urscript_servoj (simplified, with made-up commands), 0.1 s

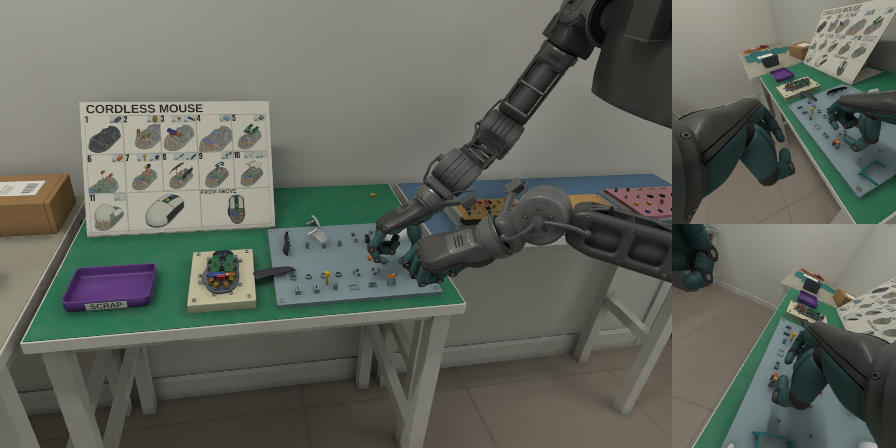R joints 22 9 -51 92 -7 -65 63, 536 37 41, 11 21 -97, 99 -6 10, 11, tips 17 28 106, 18 65 107, 6 43 74, -10 40 66. L joints 22 52 -42 112 43 -47 47, 520 169 113, 0 -39 -92, -99 11 -5, 5, tips 18 -32 106, 18 -61 108, 6 -44 74, -10 -40 66. Torso joints 423. Base. Camera 821 781 587, -19 -84 -50, -98 19 5
right: servoj([0.3815, 0.1627, -0.8838, 1.6019, -0.1214, -1.1387, 1.0931])
right: rq_move(226)
right: set_thumb([0.017, 0.028, 0.106])
right: set_index([0.018, 0.065, 0.107])
right: set_middle([0.006, 0.043, 0.074])
right: set_ring([-0.010, 0.040, 0.066])
left: servoj([0.3771, 0.9017, -0.7248, 1.9501, 0.7497, -0.8172, 0.8138])
left: rq_move(242)
left: set_thumb([0.018, -0.032, 0.106])
left: set_index([0.018, -0.061, 0.108])
left: set_middle([0.006, -0.044, 0.074])
left: set_ring([-0.010, -0.040, 0.066])
set_torso([0.423])
set_base([0.000, 0.000, 0.0000])

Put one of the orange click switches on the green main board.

right: servoj([0.3638, 0.1428, -0.8842, 1.5640, -0.1642, -1.1033, 1.1373])
right: rq_move(227)
right: set_index([0.018, 0.065, 0.108])
left: servoj([0.3774, 0.9009, -0.7249, 1.9495, 0.7496, -0.8172, 0.8142])
left: set_thumb([0.018, -0.033, 0.106])
left: set_ring([-0.010, -0.040, 0.065])
